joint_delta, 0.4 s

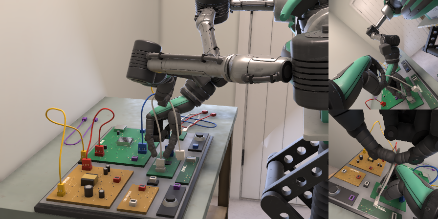R joints 98 2 -111 108 39 -68 130, 380 191 72, -1 38 -92, 100 2 0, 4, tips 15 32 124, 16 59 126, 6 43 74, -10 40 66, -21 39 60. L joints 78 93 -79 123 151 -55 -90, 365 191 198, 14 -46 -87, 5 89 -46, 0, tips 17 -40 107, 19 -52 109, 7 -45 63, -10 -43 56, -22 -42 51. Torso joints 247. Base. Camera 111 1153 514, 25 -91 -32, -97 -26 0

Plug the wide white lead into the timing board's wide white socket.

R496497494496494503504496t500506500i501492499m500500500r500500500l500500500 L499499499499500500499500t501491495i502509494m500500500r500500500l500500500 B500500500
